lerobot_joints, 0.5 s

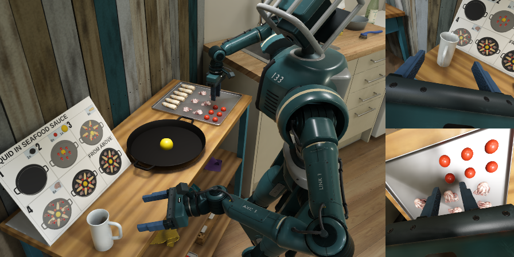R joints 77 100 -97 122 82 -73 50, 284 -446 71, 0 0 -100, 46 89 0, 38. L joints 1 72 -30 124 -24 -42 -87, 496 339 135, 97 1 -25, 2 -100 1, 94. Torso joints 441. Base. Camera 334 1002 871, 3 -83 -56, -100 -4 -1
{"right_j1.pos": 77.3, "right_j2.pos": 100.4, "right_j3.pos": -96.7, "right_j4.pos": 121.9, "right_j5.pos": 81.7, "right_j6.pos": -72.6, "right_j7.pos": 49.8, "right_grip.pos": 35, "left_j1.pos": 0.7, "left_j2.pos": 71.8, "left_j3.pos": -29.9, "left_j4.pos": 124.1, "left_j5.pos": -23.6, "left_j6.pos": -42.2, "left_j7.pos": -87.3, "left_grip.pos": 85, "t1.pos": 441.4, "forward.pos": 0.0, "left.pos": 0.0, "turn_left.pos": 0.0}

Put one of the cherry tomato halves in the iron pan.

{"right_j1.pos": 74.5, "right_j2.pos": 98.4, "right_j3.pos": -99.4, "right_j4.pos": 120.0, "right_j5.pos": 79.2, "right_j6.pos": -67.6, "right_j7.pos": 51.2, "right_grip.pos": 35, "left_j1.pos": 0.7, "left_j2.pos": 71.8, "left_j3.pos": -29.9, "left_j4.pos": 124.1, "left_j5.pos": -23.6, "left_j6.pos": -42.3, "left_j7.pos": -87.4, "left_grip.pos": 85, "t1.pos": 441.4, "forward.pos": -0.1, "left.pos": 0.0, "turn_left.pos": 0.0}
